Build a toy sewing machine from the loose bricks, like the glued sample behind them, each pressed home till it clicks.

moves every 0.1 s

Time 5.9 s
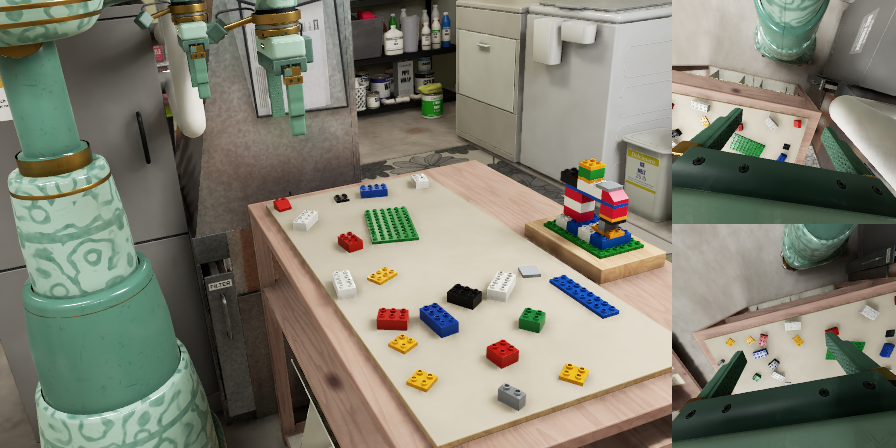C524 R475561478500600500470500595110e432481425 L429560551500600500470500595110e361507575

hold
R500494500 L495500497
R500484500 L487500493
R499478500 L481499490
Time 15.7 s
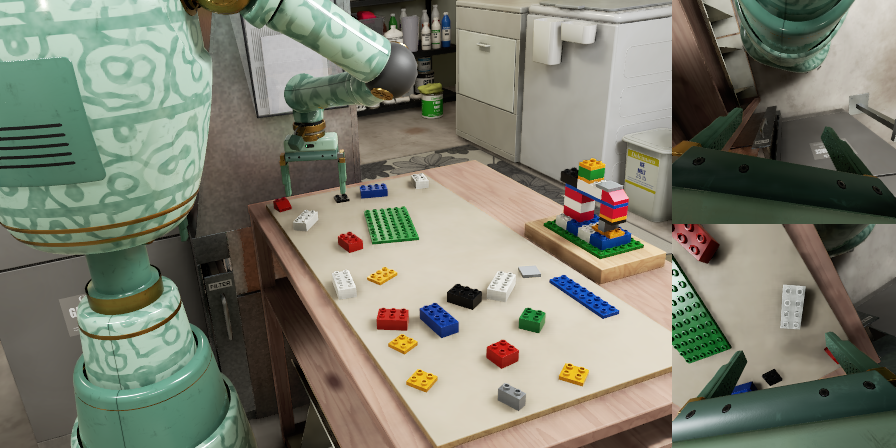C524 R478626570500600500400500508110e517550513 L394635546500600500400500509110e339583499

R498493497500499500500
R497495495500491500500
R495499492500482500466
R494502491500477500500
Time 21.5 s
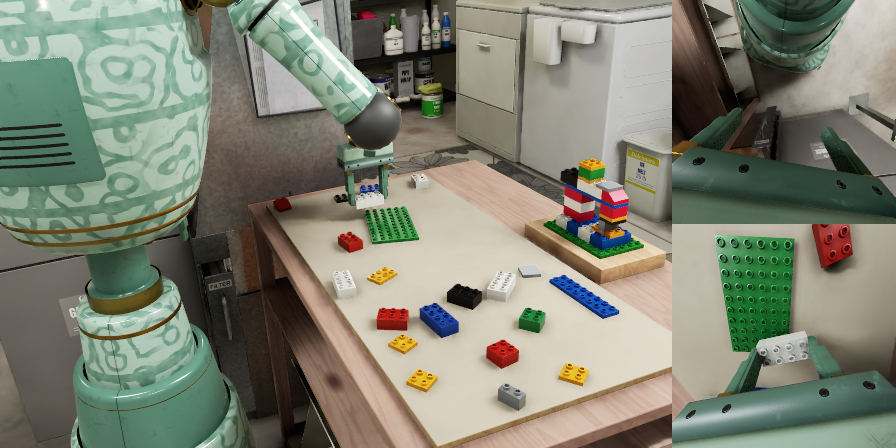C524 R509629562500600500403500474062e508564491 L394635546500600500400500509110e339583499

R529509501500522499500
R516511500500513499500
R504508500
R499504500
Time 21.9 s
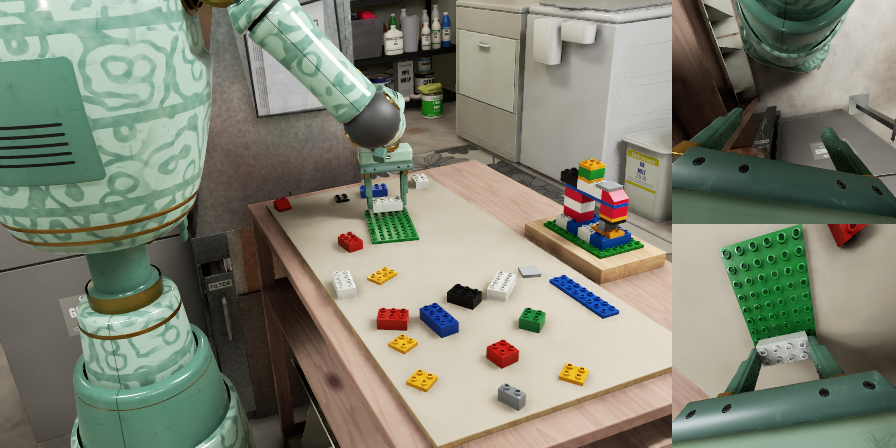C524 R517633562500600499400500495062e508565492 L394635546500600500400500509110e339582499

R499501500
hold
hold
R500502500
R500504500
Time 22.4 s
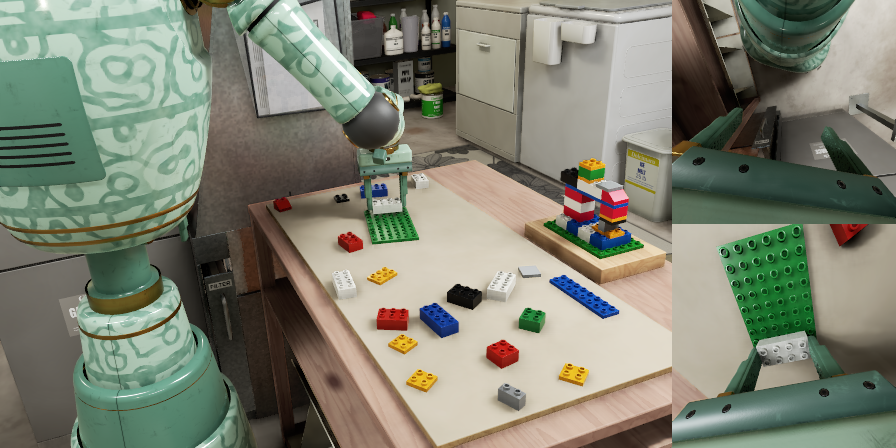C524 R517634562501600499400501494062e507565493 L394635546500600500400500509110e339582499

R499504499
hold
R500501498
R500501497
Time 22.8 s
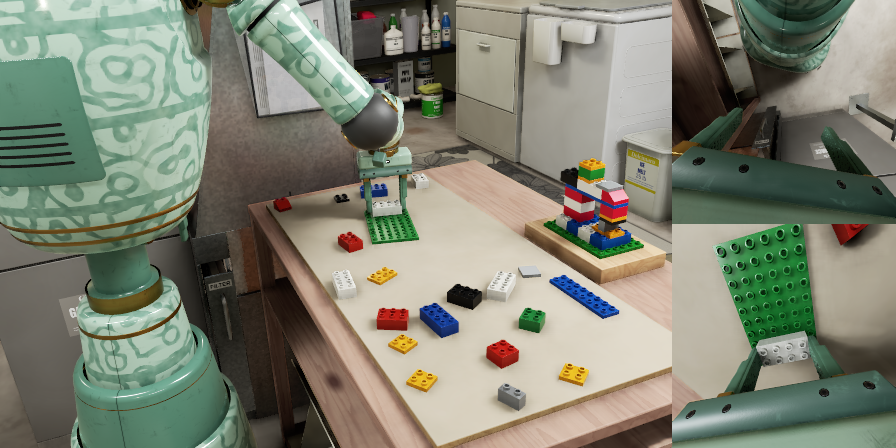C524 R517635562500600500400500494062e507565492 L394635546500600500400500509110e339582499

R501501498500500500500
R501501501
R500500501
R498501500
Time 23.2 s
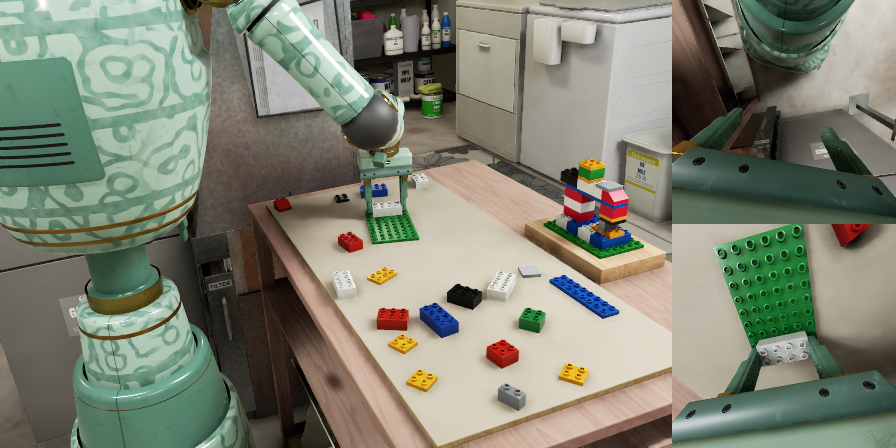C524 R517635562500600500400500494062e507565492 L394635546500600500400500509110e339582499

R499506500
R500511500
R500515500
R500518500
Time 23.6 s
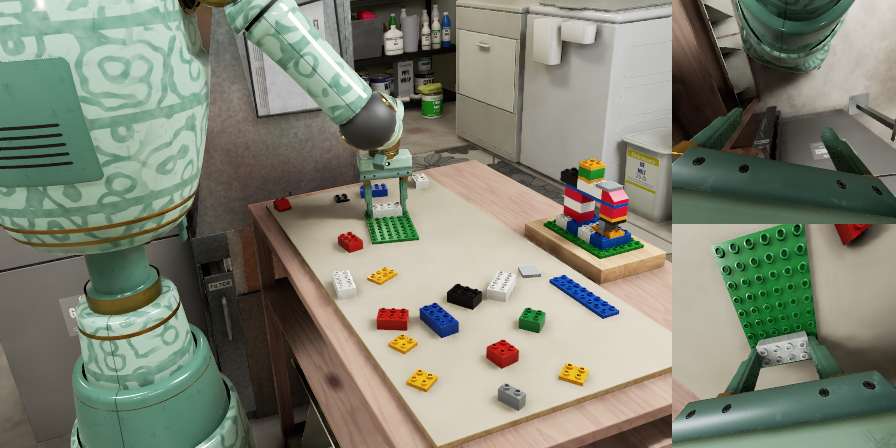C524 R517636562501600501400501494062e506565493 L394635546501600500400501509110e339582499

hold
hold
R500518500
hold
R500517500
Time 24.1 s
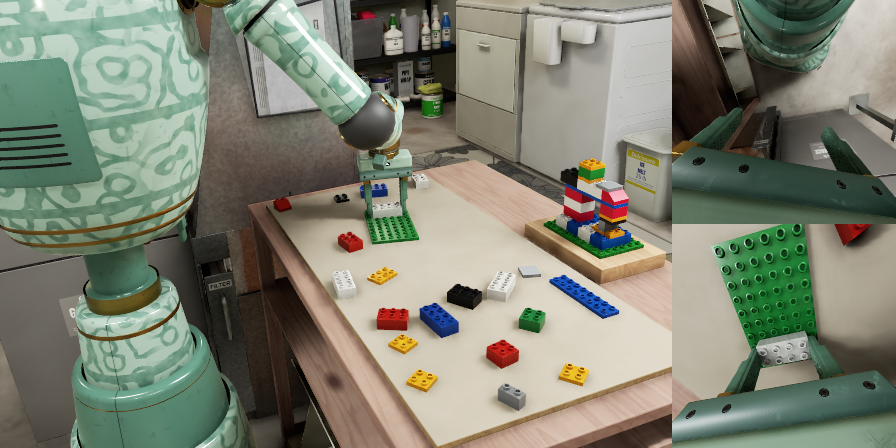C524 R517636562501600500400501494062e506566493 L394635546501600500400501509110e339582499

R500511500
R500504500
R500502500
R500501500500500501510
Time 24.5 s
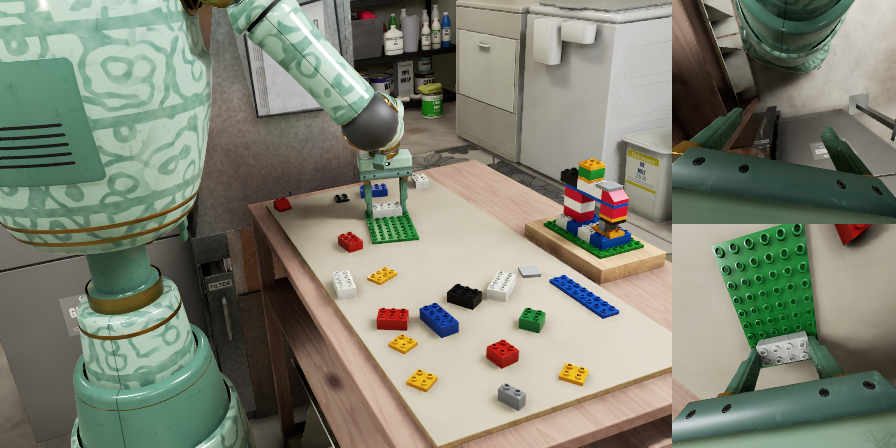C524 R517636562501600500400501494062e507566492 L394635546500600500400500509110e339583499

hold
hold
hold
hold
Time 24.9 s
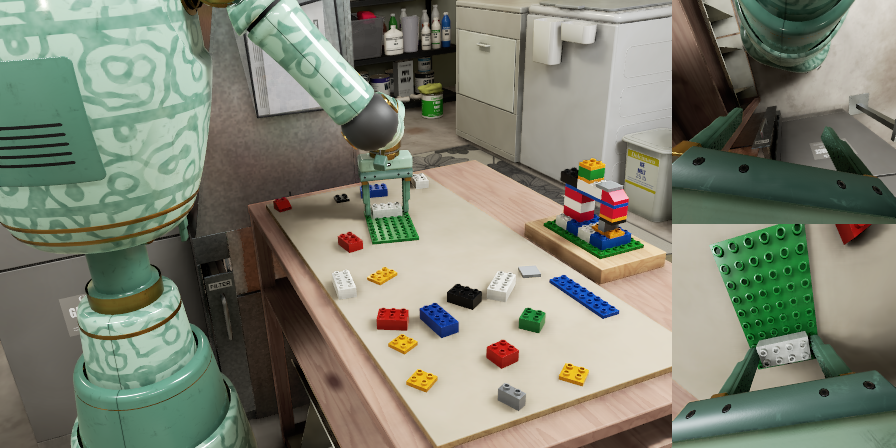C524 R517636562500600500400500494072e507565492 L394635546500600500400500509110e339583499

hold
R500490500500503500500
R500479499500506500500
R500470491500510500500e508494488
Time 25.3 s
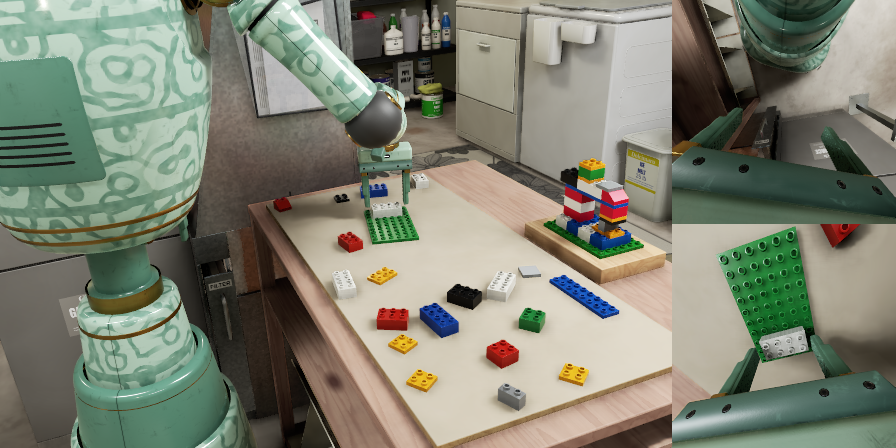C524 R517630561500600500400500501072e508564491 L394635546500600500400500509110e339582499

R501468481499513500500
R502479465500515500500
R504494451500515500503e502489453
R504502445500515501500e494491450
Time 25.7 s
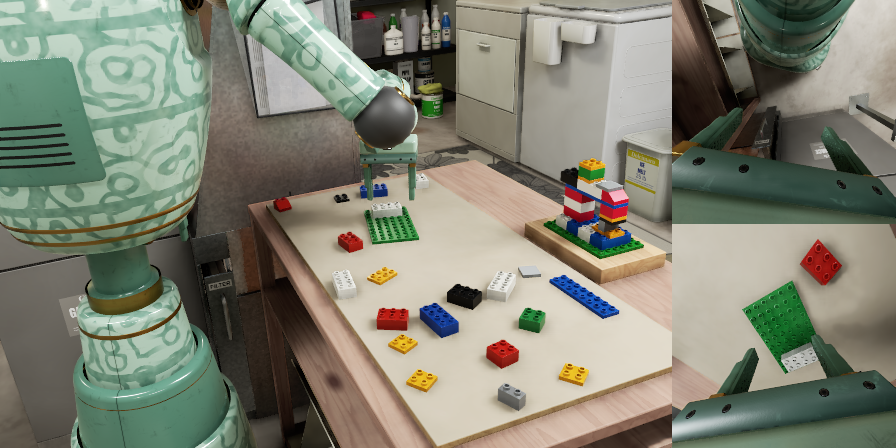C524 R519623544500600501403500523075e511560476 L394635546500600500400500509110e339583499

R504504445500515501500e489490450
R504505445499515500500e485490452
R504505445499515500500e480490455
R504505445500515500500e476490457
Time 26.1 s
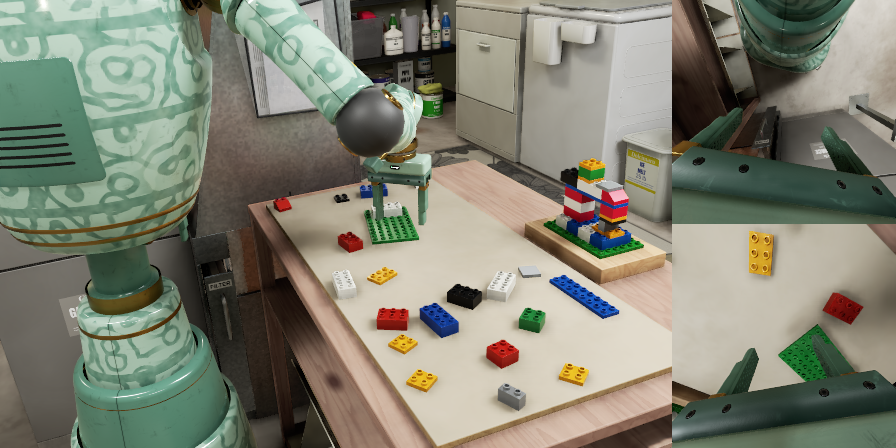C524 R521625520500600501411500546075e505555454 L394635546500600500400500509110e339583499

R504504445500515500500e473489460
R504504445499515500500e471488464
R504504446499515500500e471487468
R505505446500515500500e470487471
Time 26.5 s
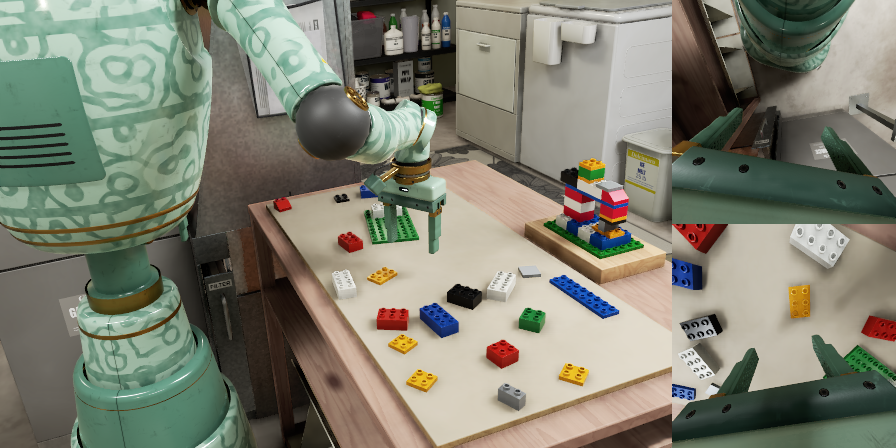C524 R524626495500600500424500565075e493550437 L394635546500600500400500509110e339582499

R505504446500515499500e464494477
R505504446500515499500e454506485
R504504446500515500500e456508491
R504504446499515500500e463507496
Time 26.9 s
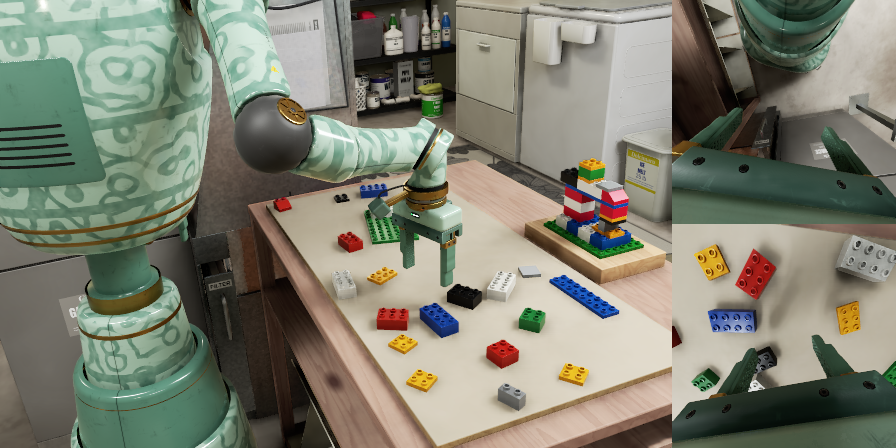C524 R527628471501600501441500581075e475550428 L394635546500600500400500509110e339583499

R504505449499515500500e471506499
R503508460500515500500e482504500
R502509472500513500500e491502501
R501506485499508500500
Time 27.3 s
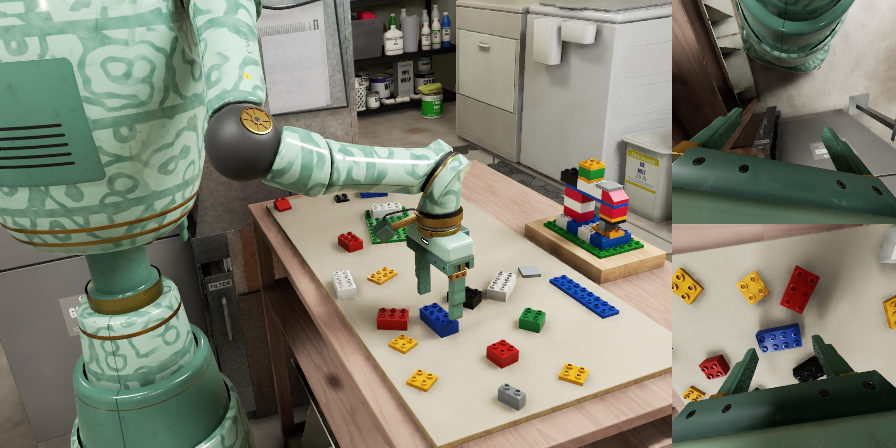C524 R528631455500600501459500591075e466551428 L394635546500600500400500509110e339583499

hold
hold
hold
hold
hold
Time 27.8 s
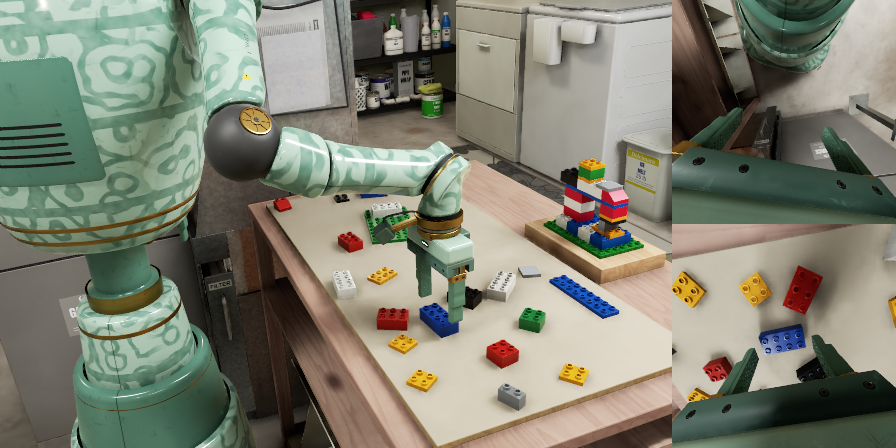C524 R528631454501600500460500592075e466551428 L394635546500600500400500509110e339583499

R499510500
R498518499
R499514499
R500507499
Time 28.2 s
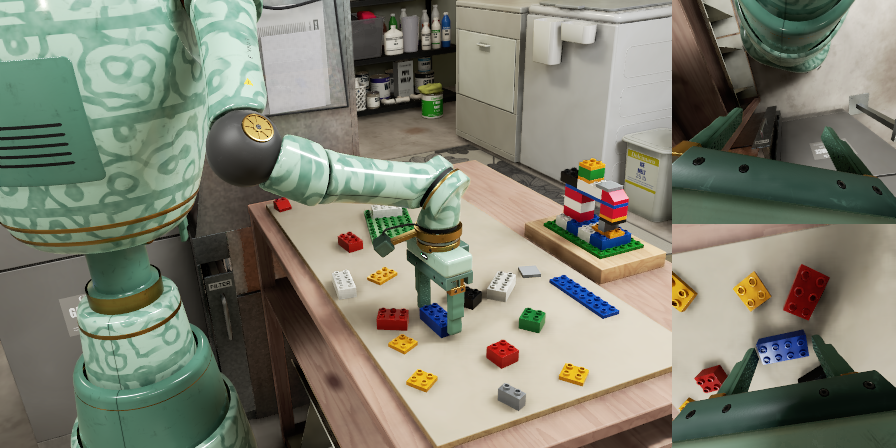C524 R528637454500600500460500592075e466554430 L394635546500600500400500509110e339583499

hold
hold
R500499500500500500480
hold
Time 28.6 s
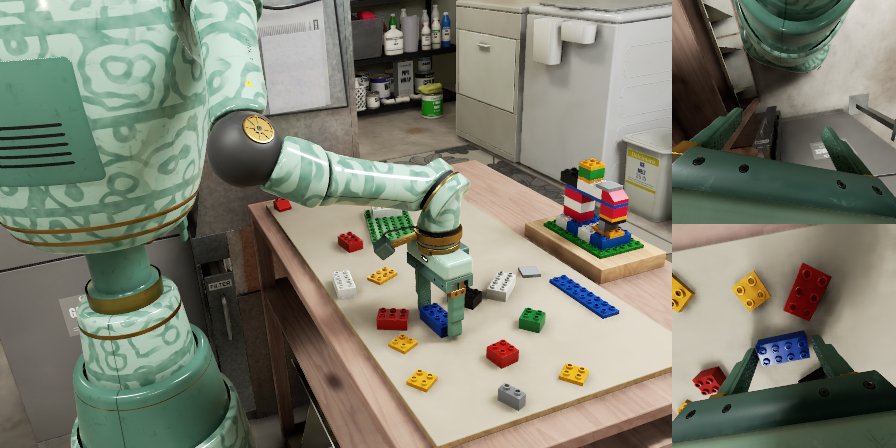C524 R528637454500600500460500592063e466554430 L394635546500600500400500509110e339582499

hold
hold
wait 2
R499492504500497500490
R499484510500493500500
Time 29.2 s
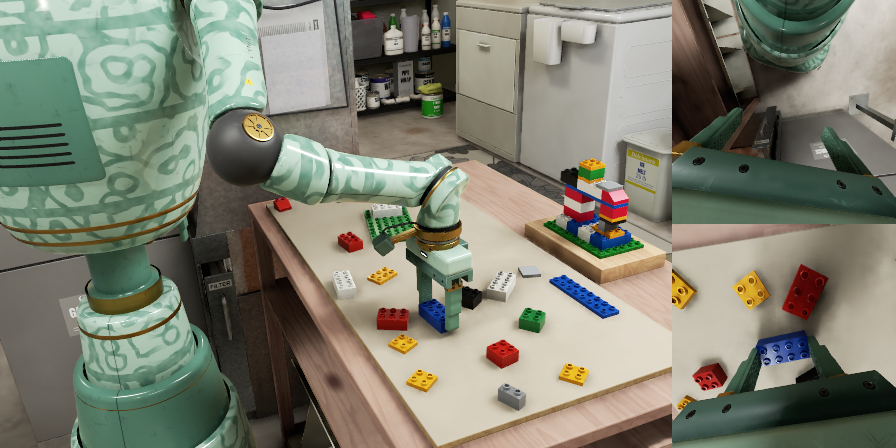C524 R528635455501600500457500590062e466553429 L394635546500600500400500509110e339583499

R498483524500489500500
R496486538500485501500e510502502
R496490548500483500500e514507508
R496494552500483500500e518510512
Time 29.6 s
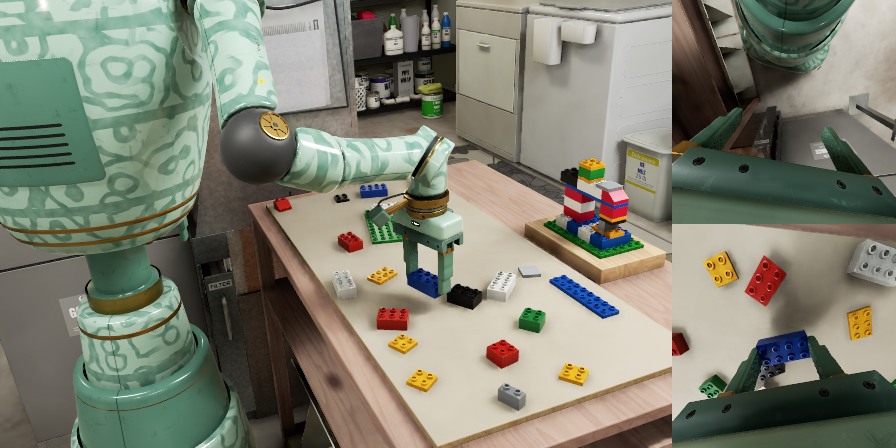C524 R526629473501600500437501578062e470554430 L394635546500600500400500509110e339583499

R496496553500483500500
R495498553501483500500
R495498553501483501500
R496497553500483501500e526514525
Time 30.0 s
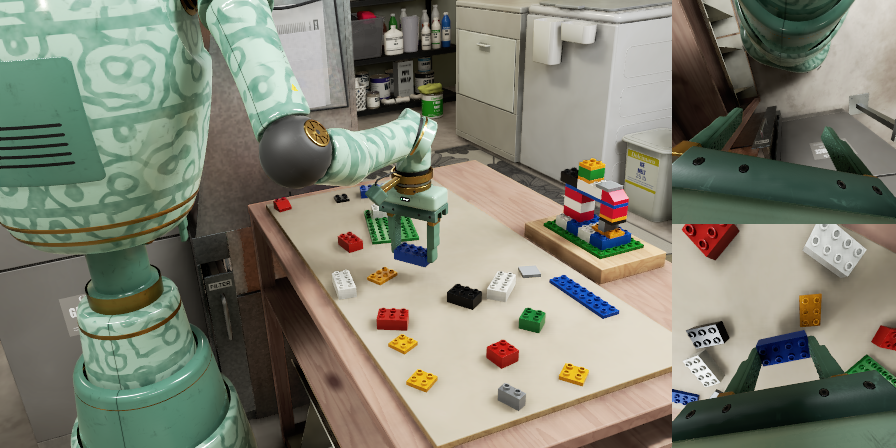C524 R523628497500600500419500559062e480559438 L394635546500600500400500509110e339583499

R496497553500483500500
R496497553501483500500
R496497552501483500500
R495497552500484500500e522511537
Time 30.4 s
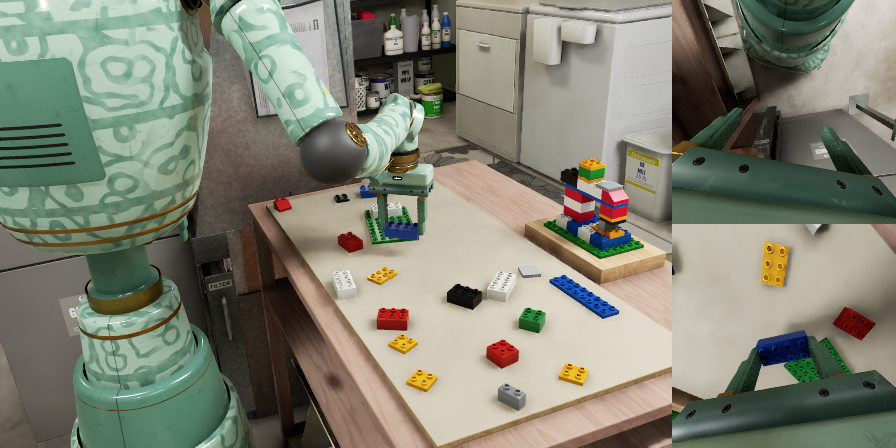C524 R521628520500600500407500535062e492564452 L394635546500600500400500509110e339583499

R495496553500484500500e519511541
R496497553501483500500e518509543
R496501552501483500500e515508544
R496505550501484500500e510507545
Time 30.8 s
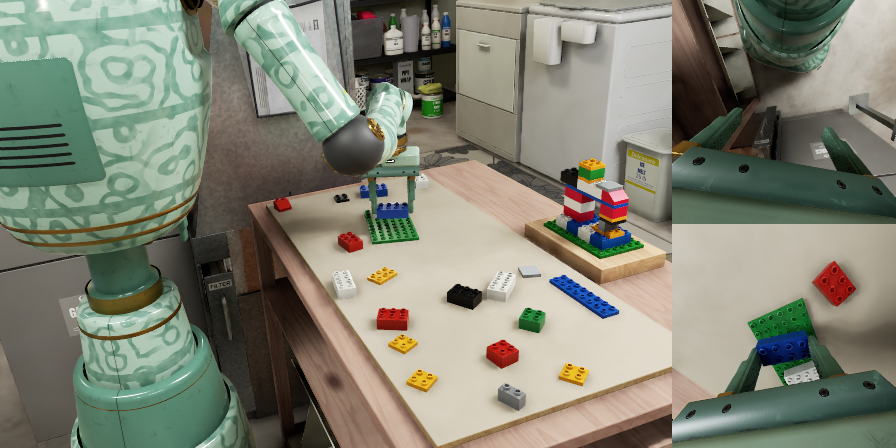C524 R518628544500600500401500510062e499568472 L394635546500600500400500509110e339583499

R497512539501485500500
R498518525501487500500
R498517511501492500500
R498511502
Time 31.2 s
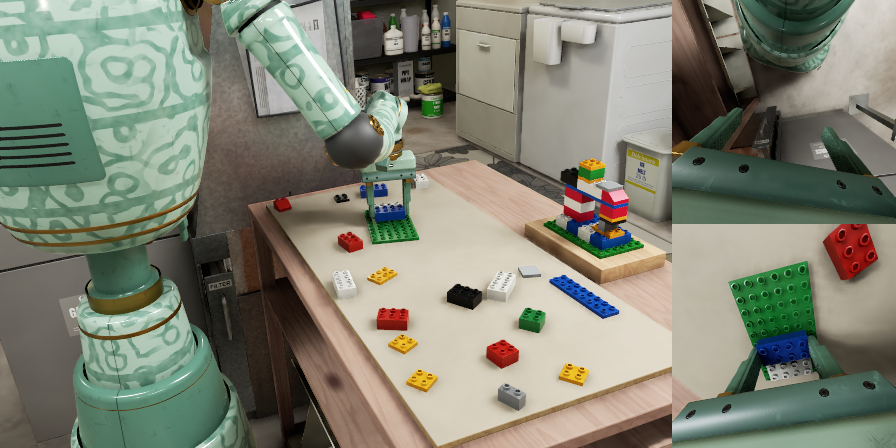C524 R517635553500600500400500494062e500570484 L394635546500600500400500509110e339583499

R499505499
hold
hold
R500501502
R500501503499500500500
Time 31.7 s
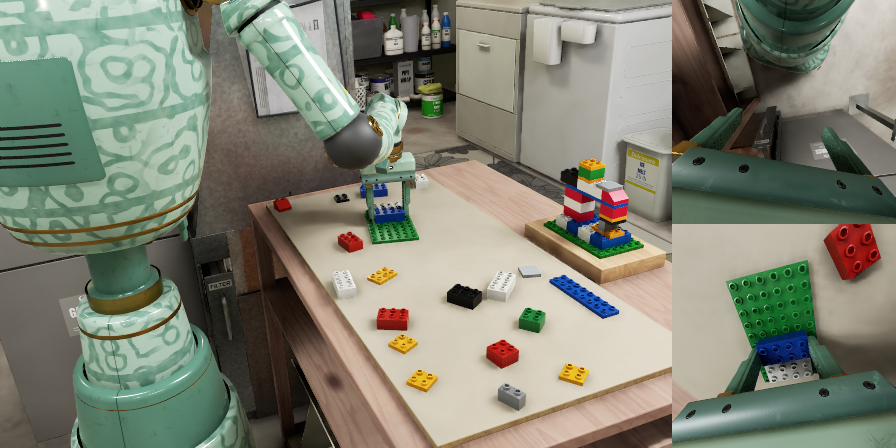C524 R517635554500600501400500494062e500570484 L394635546500600500400500509110e339583499

hold
R499500500
R500501500
R502502500
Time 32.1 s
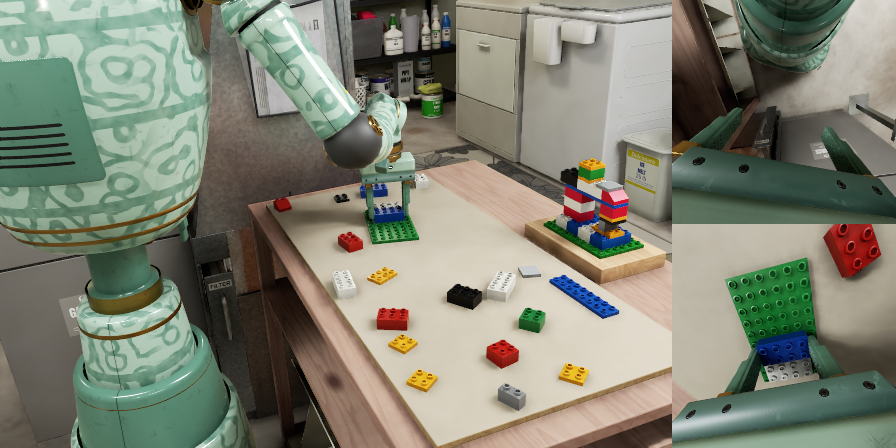C524 R517635554500600500400500494062e500571485 L394635546500600500400500509110e339583499

R501506500
R500511499
R500515499
R500518499
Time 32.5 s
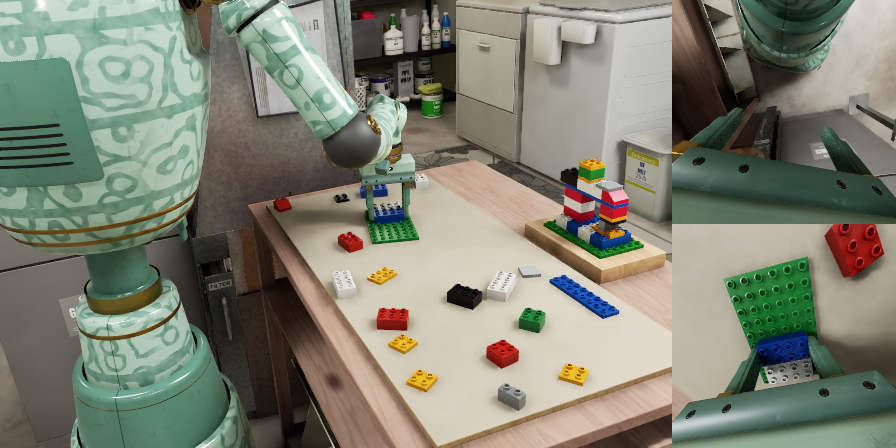C524 R517636554500600500400500494062e499571486 L394635546501600500400501509110e339582499

hold
R501518499
hold
hold
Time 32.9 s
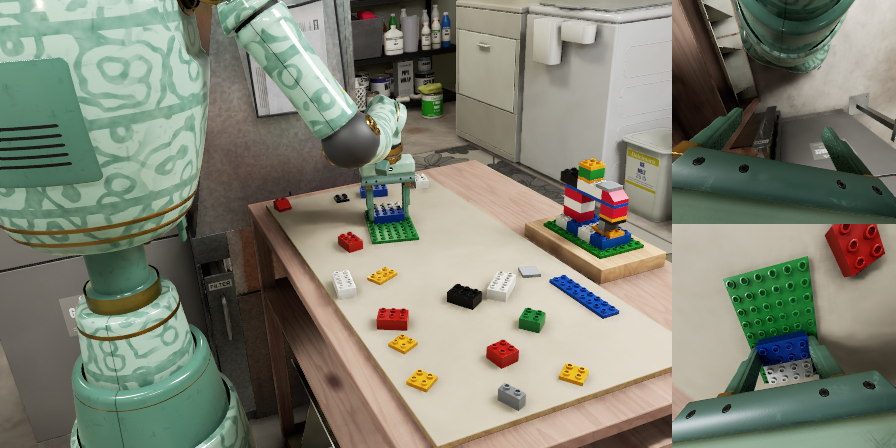C524 R517636554500600500400500494062e499571486 L394635546501600500400501509110e339583499

R500511499
R500504499
R500502499
R500501500500501500510
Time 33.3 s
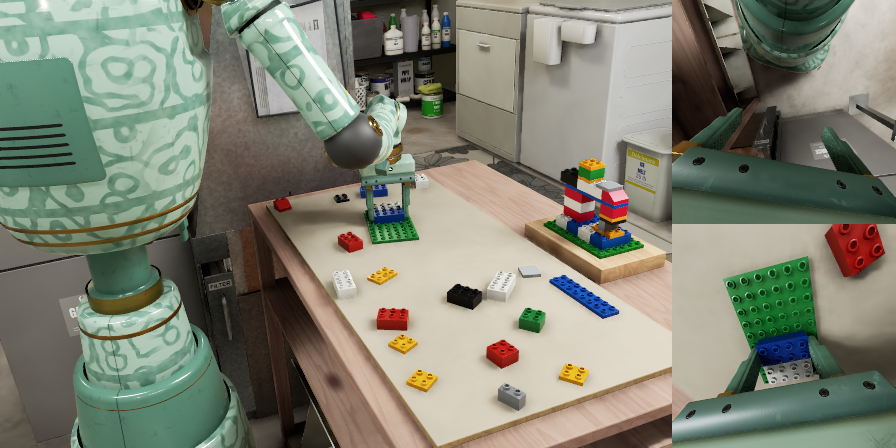C524 R517636554500600500400500494062e500571485 L394635546500600500400500509110e339583499

hold
R501500500
hold
hold
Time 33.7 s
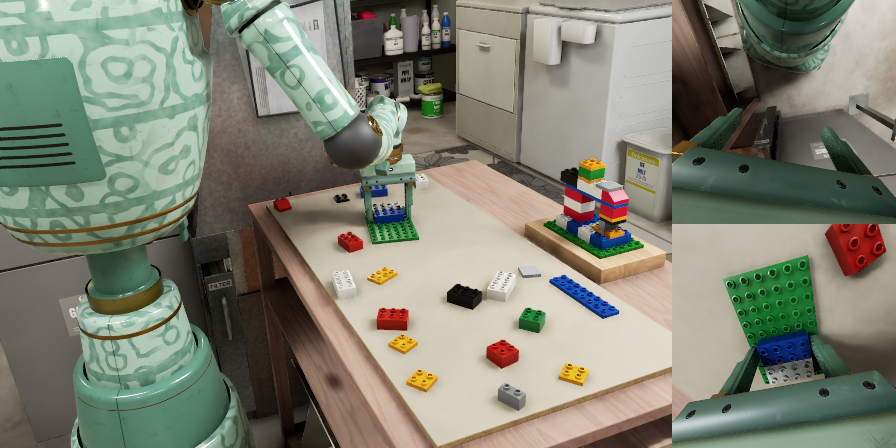C524 R517636554500600500400500495072e499571485 L394635546500600500400500509110e339583499

hold
R500490499
R499479499500501500500
R499467498500508500500e503498496
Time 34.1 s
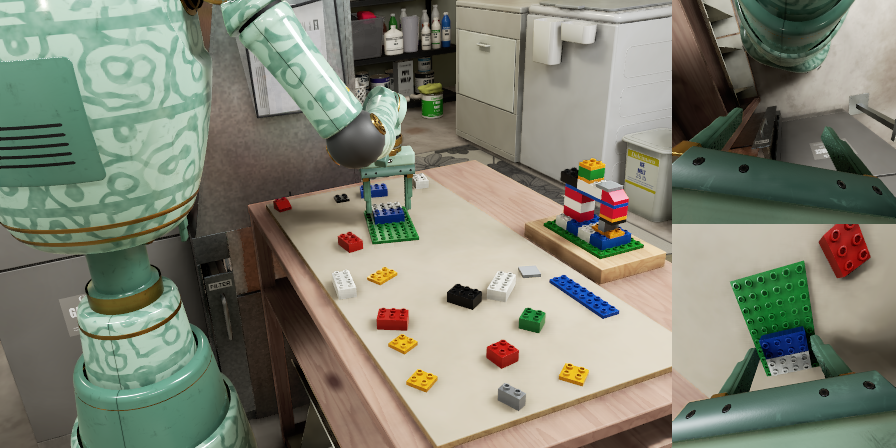C524 R517630554500600500400500498072e501570484 L394635546500600500400500509110e339583499

R497461494500516501500
R491471479500522501500
R485486464499525500503
R482499456499525500500e479502459
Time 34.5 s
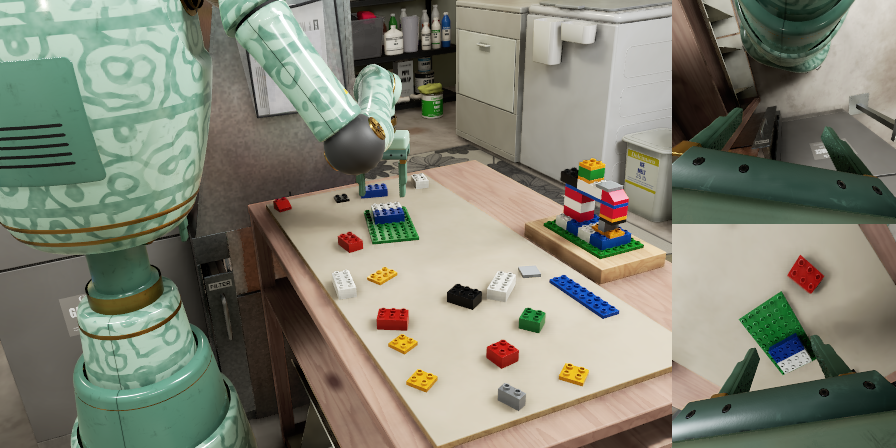C524 R513619543500600501405500531072e500569474 L394635546500600500400500509110e339583499

R481506455500526500500e470503458
R480508454500526501500e466500458
R480509454500526501500
R481509454499526500500
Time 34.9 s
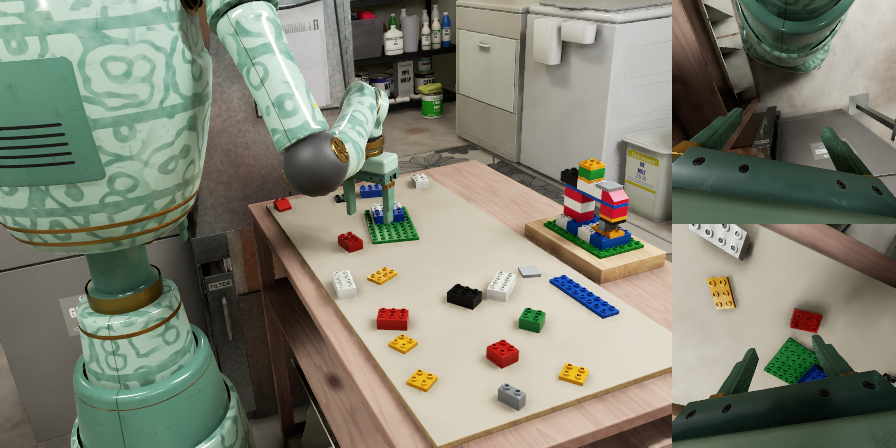C524 R505623522500600501425499566075e485569455 L394635546500600500400500509110e339582499

R481508454499526500500
R481508455500525500500
R481508455500525500500e452487470
R481508454499525500500e450484475
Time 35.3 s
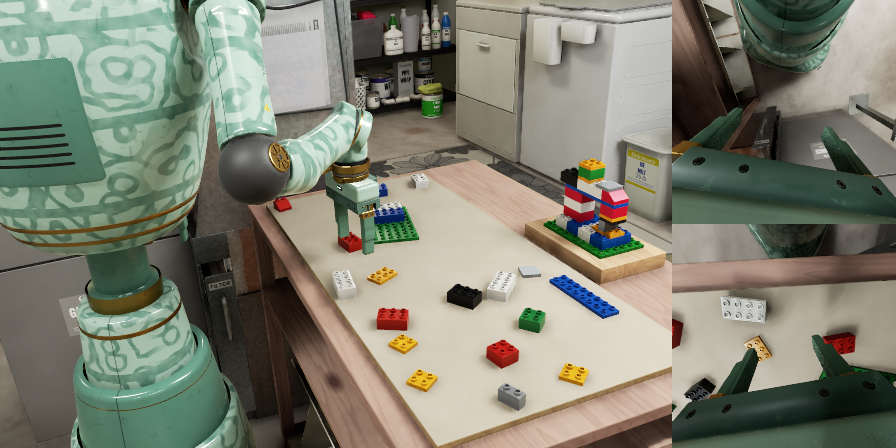C524 R497626502501600501456500590075e466564439 L394635546500600500400500509110e339583499

R482508457499524500500
R485510464500521500500
R489511475500515500500
R494507487500508500500
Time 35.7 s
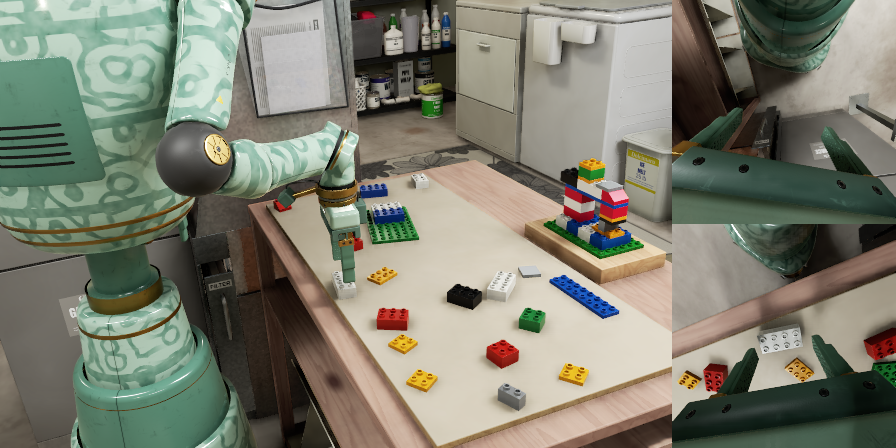C524 R492630487501600500483500598075e450557432 L394635546500600500400500509110e339582499

R498503496
hold
hold
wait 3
R500499501
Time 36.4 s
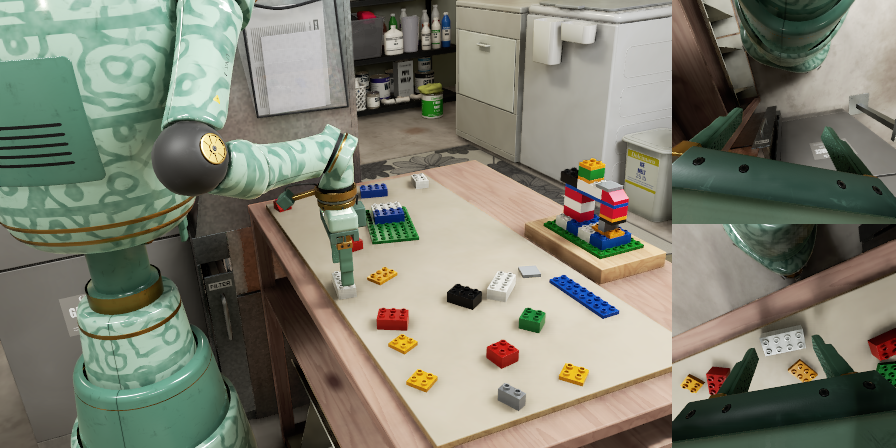C524 R492631487501600500483500599075e448556432 L394635546500600500400500509110e339582499

hold
hold
hold
R500511499
